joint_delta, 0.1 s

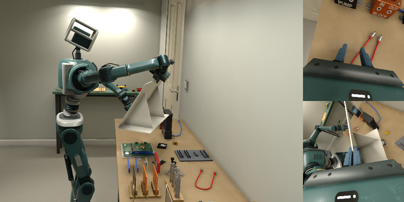R joints 130 70 -119 66 -29 97 -38, 460 -405 466, 12 78 -61, 70 -50 -51, 3. L joints 62 51 -94 108 -148 55 68, 498 199 74, 54 -8 -84, -15 -99 0, 40. Torso joints 492. Base. Camera -99 -2049 740, 30 93 -23, 95 -30 5

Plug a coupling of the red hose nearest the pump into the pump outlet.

R500499500498502502502497 L488470526463482544571500 B500500500
